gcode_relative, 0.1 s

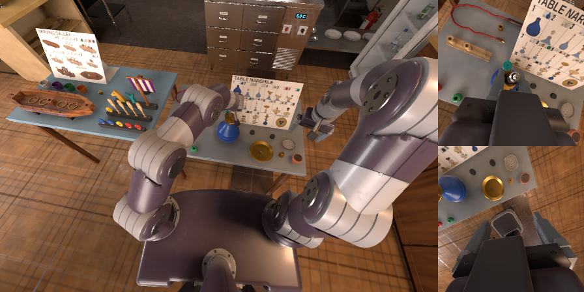R 378 -318 396, 13 -5 -99, -36 -93 0, 94. L 625 -35 271, 64 5 -77, 9 -100 1, 29. Base. Camera 8 1 933, 49 2 -87, 4 -100 0

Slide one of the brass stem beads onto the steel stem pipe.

T2 G91 G1 X0.0 Y0.0 Z-14.4 A0.0 B0.0 C0.0 S0.0
